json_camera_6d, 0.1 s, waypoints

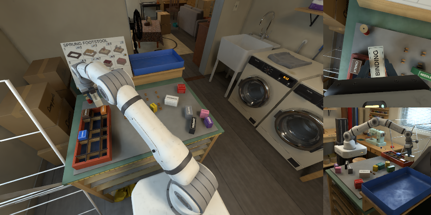R -440 -74 838, -13 54 83, 81 -43 40, 42. Base. Camera 715, 0 -68 -73
{"arm": {"position": [-0.440, -0.074, 0.838], "rotation": [-0.575, -0.726, 0.378, 0.808, -0.431, 0.403], "gripper": 0.042}, "base": [0.000, 0.000, 0.000]}

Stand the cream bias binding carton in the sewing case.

{"arm": {"position": [-0.456, -0.019, 0.785], "rotation": [-0.443, -0.780, 0.441, 0.890, -0.327, 0.316], "gripper": 0.039}, "base": [0.000, 0.000, 0.000]}
